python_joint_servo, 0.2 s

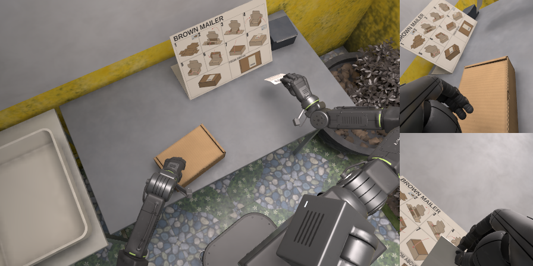R joints 1 85 -46 110 114 53 -36, 494 -431 974, 81 -8 -58, 58 -5 82, 0, tips 13 36 104, 18 45 105, 3 44 105, -11 39 101, -23 41 92. L joints 43 43 -54 118 57 -69 11, 453 84 952, -6 -1 -100, -63 77 3, 28, tips 13 -19 104, 17 -60 106, 3 -60 105, -11 -61 102, -23 -62 92. Torso joints 779. Base. Camera 196 193 2050, 28 -22 -93, -61 -79 0
right.servo_j([0.022, 1.478, -0.802, 1.919, 1.988, 0.922, -0.630])
right.gripper.move(0.000)
right.move_thumb(0.013, 0.036, 0.104)
right.move_index(0.018, 0.045, 0.105)
right.move_middle(0.003, 0.044, 0.105)
right.move_ring(-0.011, 0.039, 0.101)
right.move_little(-0.023, 0.041, 0.092)
left.servo_j([0.748, 0.758, -0.947, 2.054, 1.003, -1.196, 0.184])
left.gripper.move(0.028)
left.move_thumb(0.013, -0.019, 0.104)
left.move_index(0.017, -0.060, 0.106)
left.move_middle(0.003, -0.060, 0.105)
left.move_ring(-0.011, -0.061, 0.102)
left.move_little(-0.023, -0.062, 0.092)
torso.move(0.779)
base.move(0.000, 0.000, 0.000)

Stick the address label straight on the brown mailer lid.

right.servo_j([0.051, 1.377, -0.799, 2.026, 2.016, 0.904, -0.817])
right.move_thumb(0.013, 0.046, 0.101)
right.move_index(0.017, 0.038, 0.102)
right.move_middle(0.003, 0.040, 0.103)
right.move_little(-0.023, 0.041, 0.091)
left.move_thumb(0.013, -0.018, 0.104)
left.move_ring(-0.011, -0.060, 0.102)
